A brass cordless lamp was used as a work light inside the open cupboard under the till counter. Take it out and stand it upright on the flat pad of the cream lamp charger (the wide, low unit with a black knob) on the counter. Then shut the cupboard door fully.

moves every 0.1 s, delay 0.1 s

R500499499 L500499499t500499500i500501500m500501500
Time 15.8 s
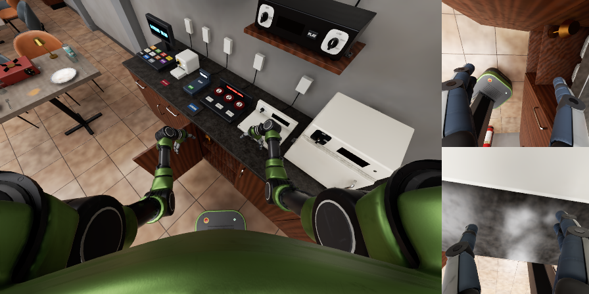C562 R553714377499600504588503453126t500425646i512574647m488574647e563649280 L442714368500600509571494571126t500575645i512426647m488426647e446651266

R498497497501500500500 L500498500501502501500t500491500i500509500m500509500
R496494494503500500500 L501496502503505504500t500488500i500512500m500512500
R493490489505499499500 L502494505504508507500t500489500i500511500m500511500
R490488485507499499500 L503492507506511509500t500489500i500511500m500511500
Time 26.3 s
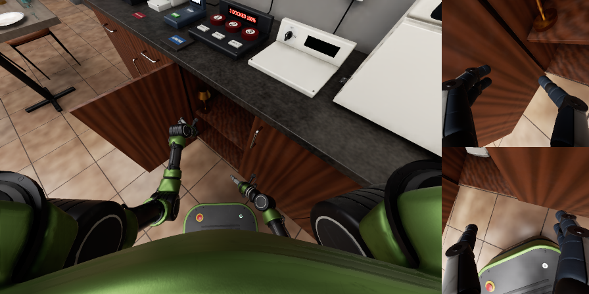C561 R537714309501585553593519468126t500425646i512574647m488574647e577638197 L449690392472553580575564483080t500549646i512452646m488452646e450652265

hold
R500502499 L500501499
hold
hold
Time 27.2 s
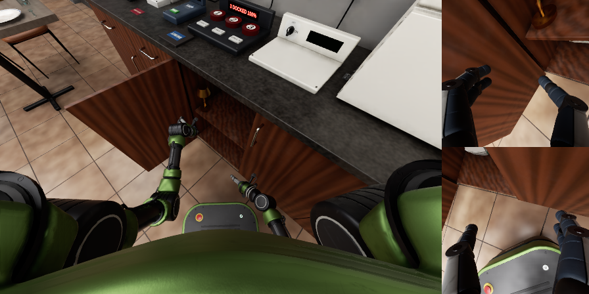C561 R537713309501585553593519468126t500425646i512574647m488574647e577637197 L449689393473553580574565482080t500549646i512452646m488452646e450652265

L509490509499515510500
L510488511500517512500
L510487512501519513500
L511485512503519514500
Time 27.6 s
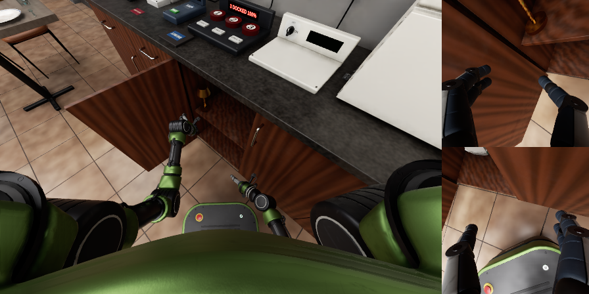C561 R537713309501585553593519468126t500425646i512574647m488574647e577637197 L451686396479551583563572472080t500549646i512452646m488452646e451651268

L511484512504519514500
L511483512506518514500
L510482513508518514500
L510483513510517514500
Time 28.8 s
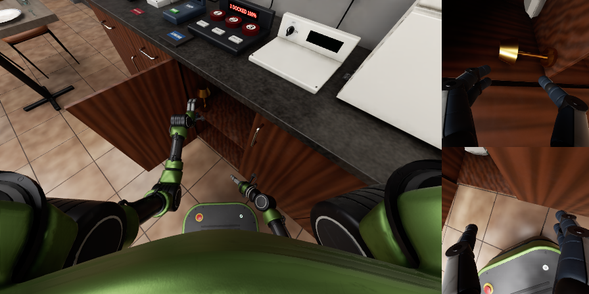C561 R537713309501585553593519468126t500425646i512574647m488574647e577637197 L462668410513518598505598481080t500549646i512452646m488452646e451649273

L507498518508505505500
L506502517
L504503513
L502502508
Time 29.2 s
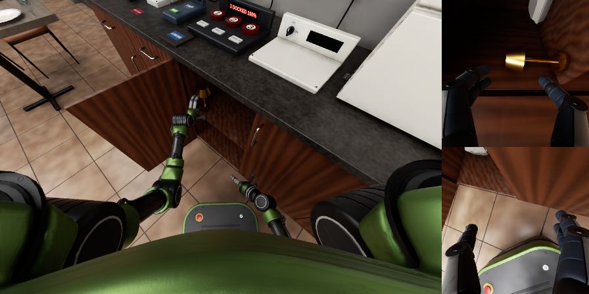C561 R537713309501585553593519468126t500425646i512574647m488574647e577637197 L464668415518511598498599489080t500549646i512452646m488452646e452648277

hold
hold
hold
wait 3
L502500510
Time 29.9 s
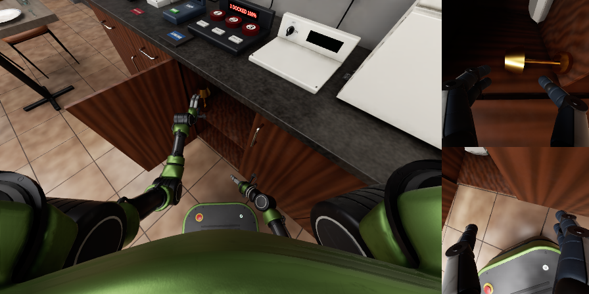C561 R537713309501585553593519468126t500425646i512574647m488574647e577637197 L464668417517511598498599489080t500549646i512452646m488452646e452647278

L504502521
L506503533500499500500
L507504538
L508503539500498500500
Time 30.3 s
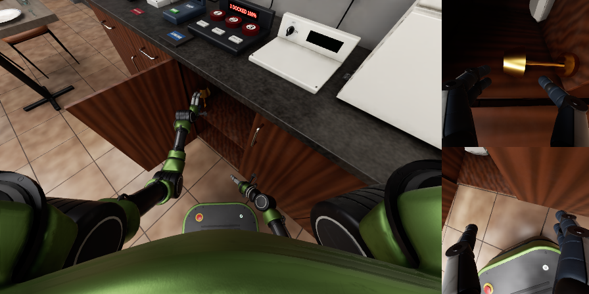C561 R537713309501585553593519468126t500425646i512574647m488574647e577637197 L466669425517511598498599489080t500549646i512452646m488452646e452645284

L508501537t500497500i500504500m500504500
L507500531t500496500i500505500m500505500
L505499525500499500500i500505500m500505500
L503499518t500496500i500505500m500505500
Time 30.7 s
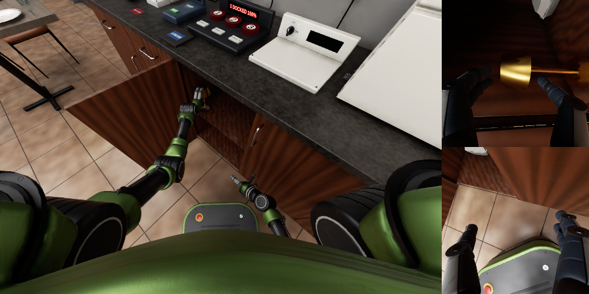C561 R537713308501585553593519468126t500425646i512574647m488574647e577637197 L468670437516510598499599490074t500546646i512455646m488455646e454637297

L502499513500499500500t500496500i500505500m500505500
Lt500496500i500505500m500505500
L500499503t500495500i500505500m500505500
Lt500495500i500505500m500505500
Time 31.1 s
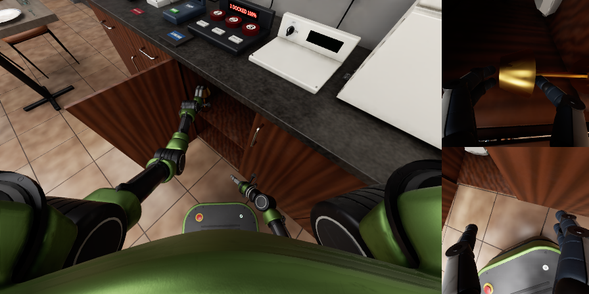C561 R537713308501585553593519468126t500425646i512574647m488574647e577637197 L468670441515510598499599490064t500542646i512460646m488460646e454632303

L500499500t500495500i500505500m500505500
Lt500495500i500505500m500505500
Lt500495500i500505500m500505500
Lt500495500i500505500m500505500
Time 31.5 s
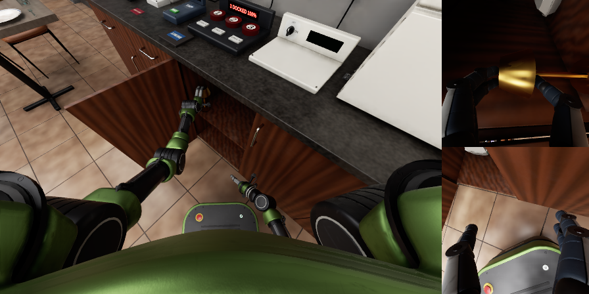C561 R537713308501585553593519468126t500425646i512574647m488574647e577637197 L468670441515510598499599490053t500536646i512466646m488466646e454632303

Lt500494500i500501500m500500501
Lt500494500i500499500m500499500
L500499499t500494498i500504499m500505499
L500494499501500500500t500484495i500516497m500516496
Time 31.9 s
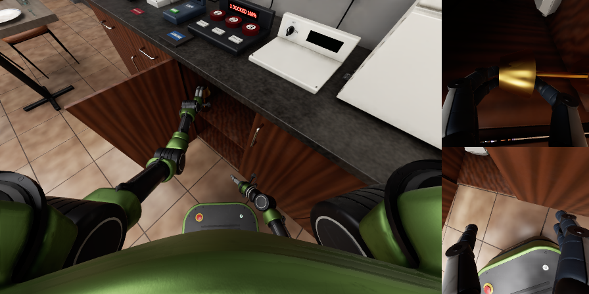C561 R537713308501585553593519468126t500425646i512574647m488574647e577637197 L468670441515510598499599490048t500531646i512466647m488466647e454632303

L500488499502500500500t500473489i500525493m500525493
L500484499t500469487i500526492m500526492
L500482500503500500500t500468487
L500486500i500526493m500526493
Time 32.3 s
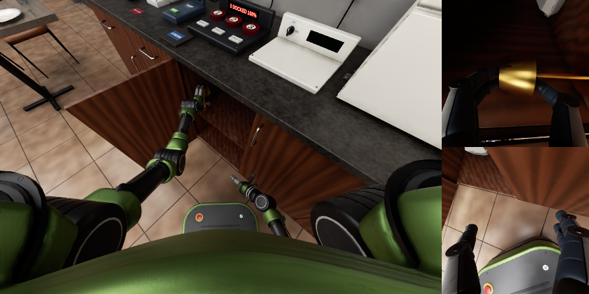C561 R537713308501585553593519468126t500425646i512574647m488574647e577637196 L468667441515509599499600491044t500530644i512469646m488469646e455632302

Lt500469488i500526492m500526492
L499495499501500499500
hold
L499498499
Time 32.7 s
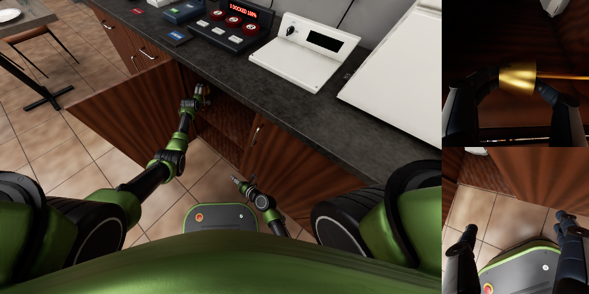C561 R537713308501585553593519468126t500425646i512574647m488574647e577637196 L468665441515508599499600492044t500530644i512469646m488469646e454633302

L500498499501500500500
hold
hold
L498494493
L496489486
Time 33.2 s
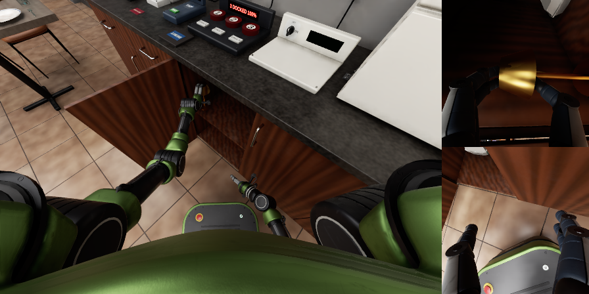C561 R537713308501585553593519468126t500425646i512574647m488574647e577637196 L468664441515507599499600493044t500530644i512469646m488469646e454633302

L492483476
L490477468500501500500
L487470459
L485464452500501500500
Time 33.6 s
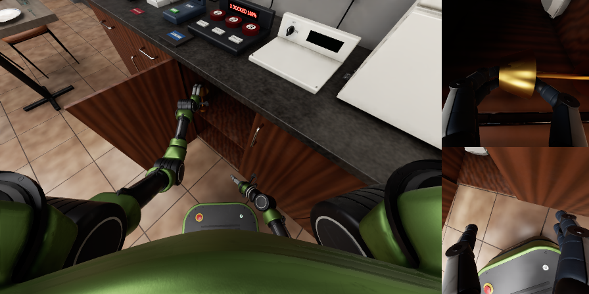C561 R537713308501585553593519468126t500425646i512574647m488574647e577637196 L466659433515508599499600492044t500530644i512469646m488469646e453638295

L483460448500501500500
L482457447500501500500
L481456449
L481454450
